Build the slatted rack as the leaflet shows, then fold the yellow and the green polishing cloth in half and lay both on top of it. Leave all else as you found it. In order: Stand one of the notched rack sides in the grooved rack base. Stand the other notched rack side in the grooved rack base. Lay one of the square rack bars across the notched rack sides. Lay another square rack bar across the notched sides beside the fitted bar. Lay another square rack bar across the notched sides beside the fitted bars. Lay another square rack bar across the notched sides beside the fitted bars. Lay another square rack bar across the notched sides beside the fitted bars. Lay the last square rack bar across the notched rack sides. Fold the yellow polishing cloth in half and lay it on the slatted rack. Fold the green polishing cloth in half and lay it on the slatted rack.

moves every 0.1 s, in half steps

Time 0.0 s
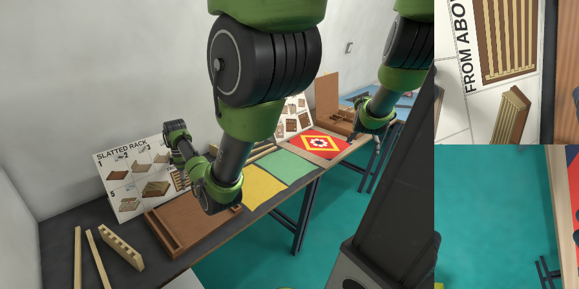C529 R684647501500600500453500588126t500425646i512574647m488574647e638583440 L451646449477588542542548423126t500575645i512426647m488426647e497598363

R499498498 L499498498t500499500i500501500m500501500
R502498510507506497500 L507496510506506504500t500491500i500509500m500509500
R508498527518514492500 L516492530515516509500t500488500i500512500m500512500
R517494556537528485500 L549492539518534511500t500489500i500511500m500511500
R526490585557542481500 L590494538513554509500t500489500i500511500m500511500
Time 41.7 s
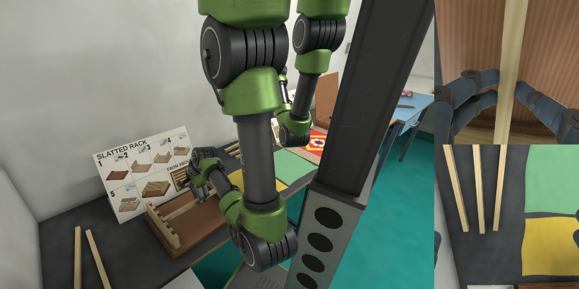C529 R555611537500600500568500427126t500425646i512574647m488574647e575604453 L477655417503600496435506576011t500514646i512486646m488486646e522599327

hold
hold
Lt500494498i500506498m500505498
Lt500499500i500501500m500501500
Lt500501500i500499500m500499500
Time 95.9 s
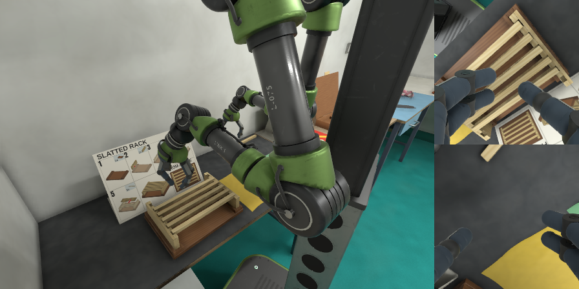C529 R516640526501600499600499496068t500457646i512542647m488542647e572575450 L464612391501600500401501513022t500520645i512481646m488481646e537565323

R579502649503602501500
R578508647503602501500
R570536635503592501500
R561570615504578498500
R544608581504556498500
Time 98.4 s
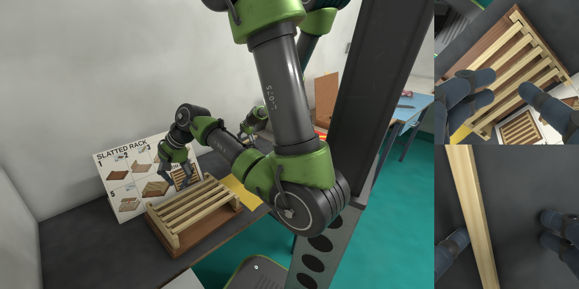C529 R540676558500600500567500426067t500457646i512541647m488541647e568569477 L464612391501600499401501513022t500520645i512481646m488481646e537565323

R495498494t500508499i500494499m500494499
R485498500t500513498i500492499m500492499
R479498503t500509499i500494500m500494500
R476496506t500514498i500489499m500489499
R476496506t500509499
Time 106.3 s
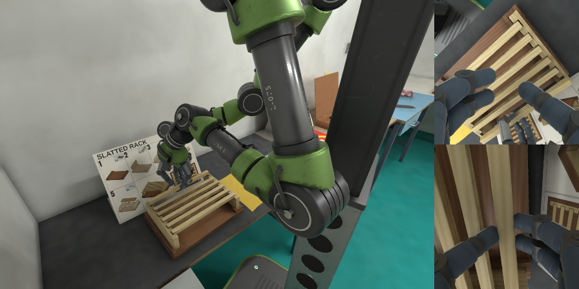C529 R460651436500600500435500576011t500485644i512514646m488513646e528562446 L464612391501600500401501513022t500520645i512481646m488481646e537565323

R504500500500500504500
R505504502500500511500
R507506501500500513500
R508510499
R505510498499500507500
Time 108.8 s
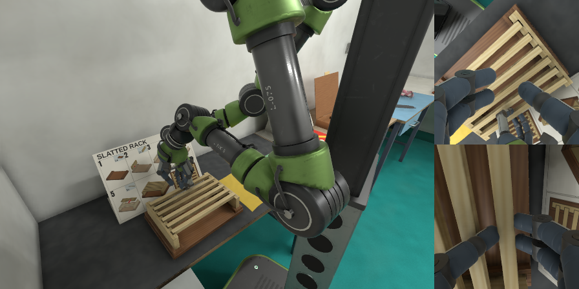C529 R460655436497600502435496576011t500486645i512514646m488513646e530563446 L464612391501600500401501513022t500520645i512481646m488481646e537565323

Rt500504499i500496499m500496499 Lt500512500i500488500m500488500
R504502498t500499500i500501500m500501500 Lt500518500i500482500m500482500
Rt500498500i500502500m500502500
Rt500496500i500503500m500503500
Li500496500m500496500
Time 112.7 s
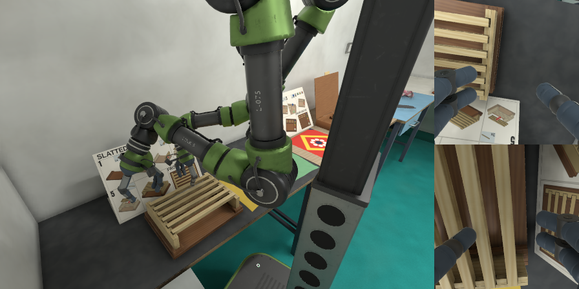C529 R465646439497600503435496576058t500461645i512536647m488536647e538566448 L442612381500600500427501432058t500538645i512463646m488463646e528573349

R512496508501500502500 B486448500
B484441500
B484439500
B485443500
B487450501
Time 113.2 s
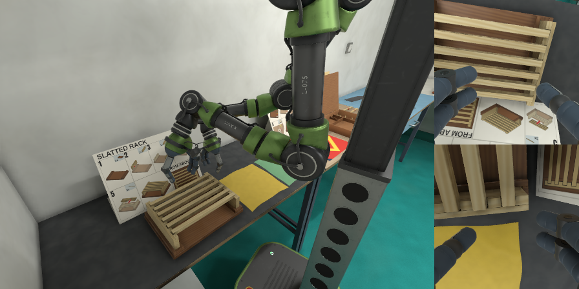C529 R489645458496600503435495576058t500461645i512536647m488536647e562566466 L467611400499600500426499432058t500538645i512463646m488463646e551573368

B489462501
B494476500
B497490500
hold
hold
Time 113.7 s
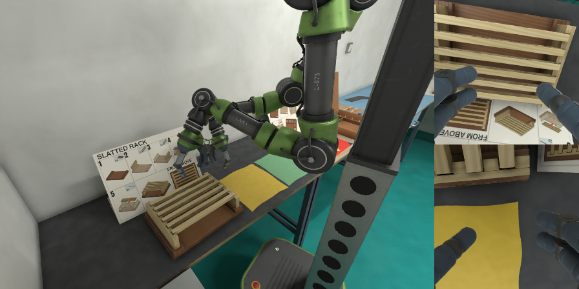C529 R497645464496600503435495576058t500461645i512536647m488536647e571565473 L475611406500600500427500432058t500538645i512463646m488463646e561573375

hold
hold
hold
hold
hold
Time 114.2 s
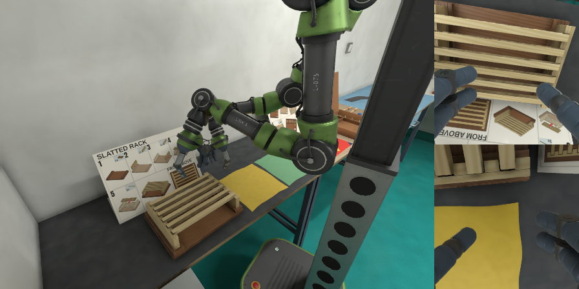C529 R497645464496600503435495576058t500461645i512536647m488536647e571566473 L475611406500600500427500432058t500538645i512463646m488463646e561573375

hold
hold
R519504494500514500500 L487502519507490510500
R541512488500532500500 L477508546515478519500
R572524478499558498500 L478522582524454524500
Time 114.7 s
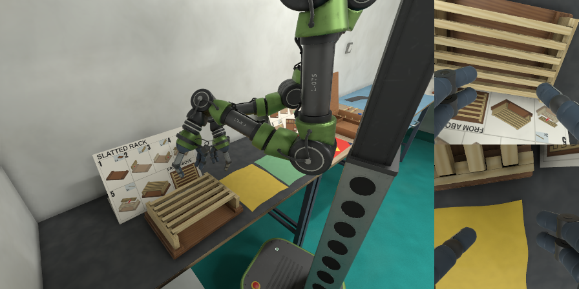C529 R500647463497600504442495581058t500461645i512536647m488536647e574567473 L472612410494600504431499428058t500538645i512463646m488463646e560573375

R597532471497578499500 L491538610532432523500
R616538465497596499500 L503554628538416516500
R629542459496606500500 L510562638542408510500
R632544457496610500500 L515566640546406503500
R636544456496612502500 L522568640547406496500
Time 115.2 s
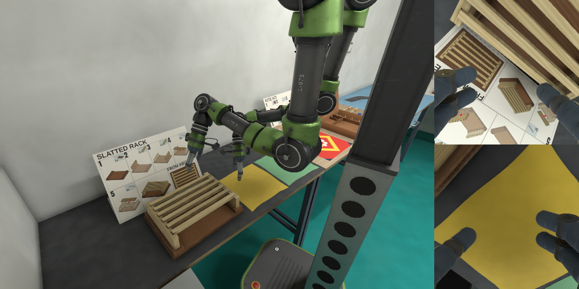C529 R522655456500600503503497600058t500461645i512536647m488536647e602575472 L472623435478595521479517404058t500538645i512463646m488463646e550575379

R637544458496614502500 L533570635547404487500
R635544458496614502500 L544574630545402477500
R629544461495608502500 L558576623541398468500
R618542464495598504500 L569576614535394462500
R589544473495574504500 L582574599526392455500
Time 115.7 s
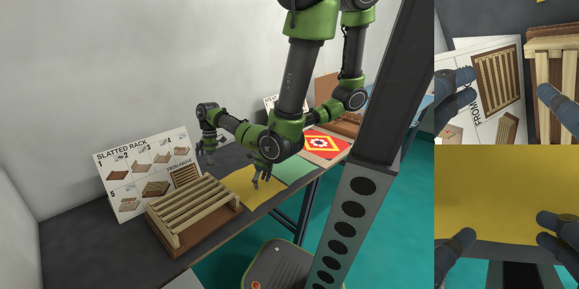C529 R547663449502600501568498573058t500461645i512536647m488536647e633572476 L481638460474592531545540420058t500538645i512463646m488463646e542575389

R557544481497550503500 L595570582517392451500
R529534487 L603566563507392448500
R512520492499512503500 L609562551498390448500
L610558544491390451500
L610556540486388454500
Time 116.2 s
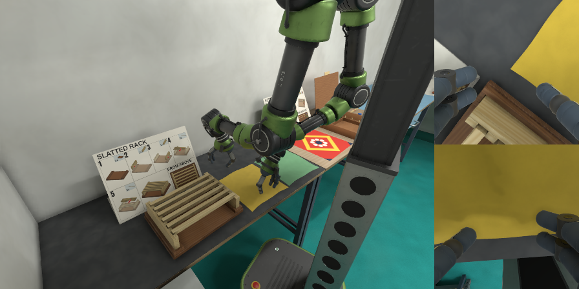C529 R552669447500600500579500561058t500461645i512536647m488536647e638571481 L501651472486598517595518475058t500538645i512463646m488463646e538574396

L610554540482388460500
L605556542480386465500
L593558550484388474500
L577560559490394483500
L555560554496418491500
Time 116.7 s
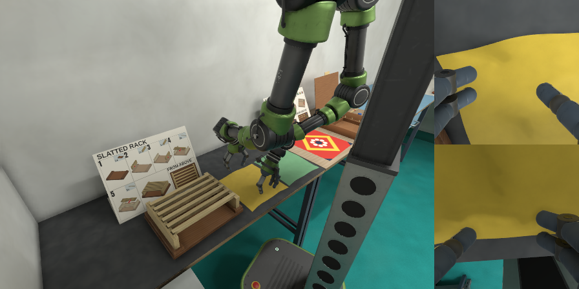C529 R552669447500600500579500561058t500461645i512536647m488536647e638571481 L518661480498600500592502539058t500538645i512463646m488463646e537573400

L536556541500444496500
L517542523502468499500
hold
hold
hold
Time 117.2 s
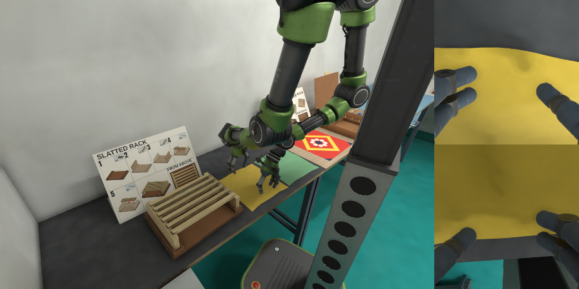C529 R552669447500600500579500561058t500461645i512536647m488536647e638571481 L523669486500600499579500561058t500538645i512463646m488463646e537572404

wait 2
L501498497
R501502497 L501502497
R498516496501504497500 L503514501500504500500
R496530495503506497500 L504530505501506502500
R497540497503508497500 L502538505501508502500
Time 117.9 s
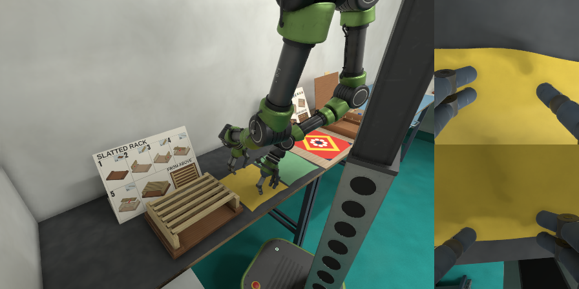C529 R552670447500600500580499560058t500461645i512536647m488536647e636571481 L523670486500600500580500560058t500538645i512463646m488463646e537572406

R498540496 L502540505
R501530497 L501528502
hold
R502506499
L501502497
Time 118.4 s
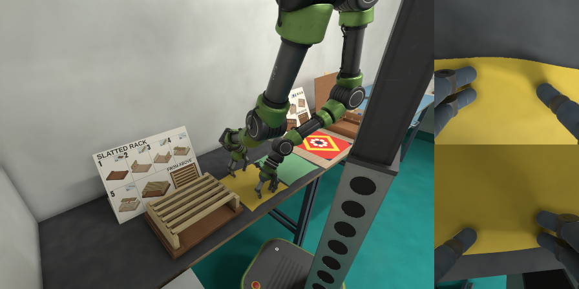C529 R551675446501600501581499558058t500462645i512536647m488537647e633572480 L523675487499600500581501558058t500538645i512463646m488463646e535571410

hold
L501502497
hold
Lt500500501
hold
Rt500504500i500497500m500497500 Lt500495500i500503500m500503500
Rt500509499i500493499m500493499 L501502497498500501500t500491498i500507499m500507499
R502504499501502497500t500515497i500489498m500488498 Lt500485497i500512499m500512499
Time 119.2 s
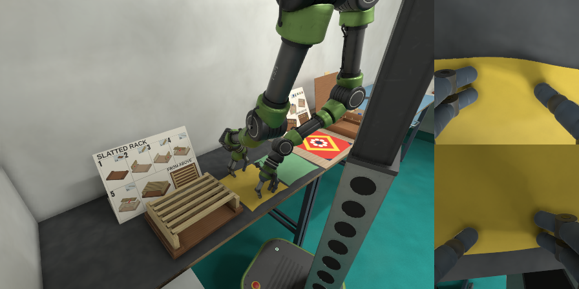C529 R551675446501600501581499558052t500465645i512533646m488535646e633572480 L523676487499600500581501558051t500534645i512465646m488466646e535571410

Rt500518497i500487498m500486498 L503502497t500483496i500514498m500514498
Rt500516497i500488498m500486498 L503502497499500503500t500486497i500514498m500512498
R500500500502500499500i500491499m500489499 Lt500491498i500513498m500510498
R500500500t500504500 Lt500509504i500498502m500495502
Ri500497500m500496500 Lt500509504i500496503m500495503
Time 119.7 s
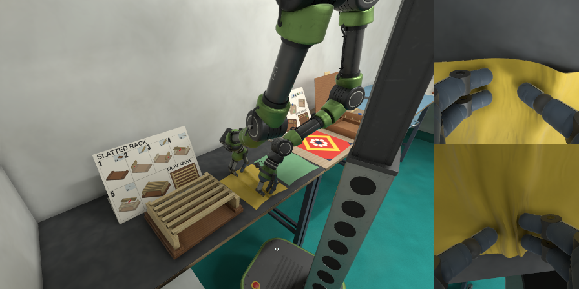C529 R551676447502600502582497558020t500482642i512519644m488520645e633572480 L523676486498600499581502558027t500521643i512478645m488477645e535571410

Rt500497502i500500501m500500501 Li500493503m500494502
Rt500495503i500503502m500503502 Lt500503502i500497502m500499501
R500500500t500493503i500505502m500505502 L501502497498500501500t500503501i500498501
R500502500501500497500t500496502i500503501m500503501 Lt500501501i500501500m500503500
Rt500496502i500501501m500502501 L503504497t500497499i500503499
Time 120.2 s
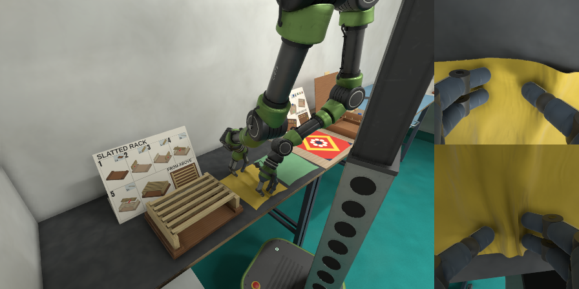C529 R551676447502600502582497558026t500480644i512522646m488522646e633572480 L523676486498600499581503558030t500523645i512476647m488475647e535571410

Rt500499502i500498501m500499501 Lt500492498i500507498m500507498
R500504500t500502500i500497500m500498500 L502504495t500487496i500511497m500510497
Rt500508498i500493498m500493498 Lt500486496i500512497m500511497
R501506502t500514495i500488496m500488496 L501502497499500503500t500489496i500511497m500510497
Ri500489496m500488496 Lt500493498i500509498m500507498
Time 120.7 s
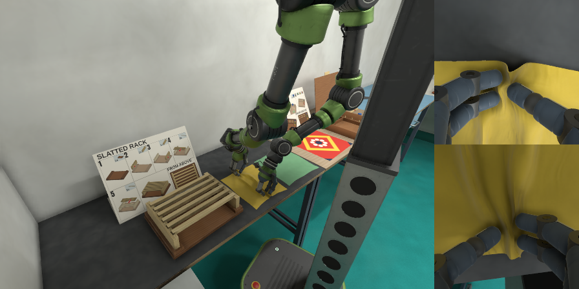C529 R551676447503600502582496558014t500486643i512517645m488517645e632573479 L523676486497600498581503558005t500509641i512487644m488487644e535571410

R501504502501500497500t500510496i500491497m500490497 L502500499t500495499i500506499m500506499
Rt500506498i500493499m500493499 Li500505500
Rt500505499 L503500497t500496499i500504500m500505500
R499500498502500499500i500495499m500495499 L501502497498500501500t500495499i500505499
R499502498t500506498i500494498 L501502497m500505499
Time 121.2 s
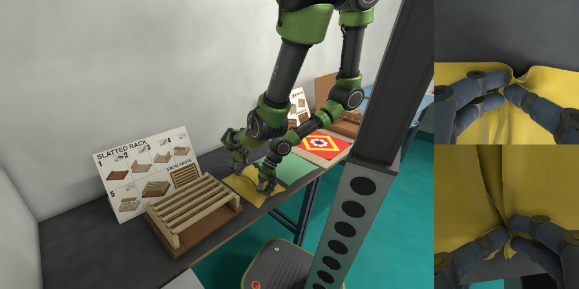C529 R551676447505600503582495558000t500493641i512511644m488510644e631573479 L523676486496600498581504558000t500506641i512492644m488491644e536571410

Ri500493498m500494498 L501502497t500494498i500506498m500505498
Rt500506497 Lm500505498
Lt500493497
Lm500505499
Li500506498
hold
Li500507498
Lm500505498
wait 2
R500488500 L503488497
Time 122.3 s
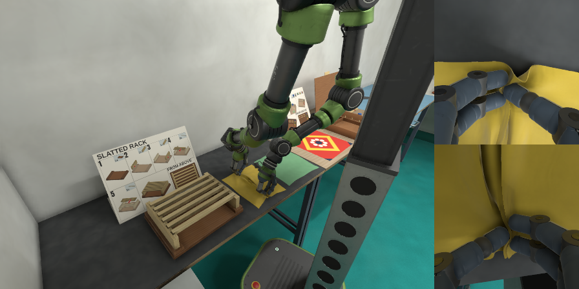C529 R551676447505600503582494557000t500494641i512510644m488509644e631573479 L523676486496600497581505558000t500506641i512493644m488493644e536571410

R500472500499500503500 L502472495502502499500
R500454500497500503500t500506498m500494499 L500454496503502497500t500492497m500505498
R501438497498500505500t500507498i500494498 L501438497m500505498
R503418497498500505500 L499418498503500497500i500507497
R503398497498500505500i500493498m500494498 L501400497503500497500m500506498
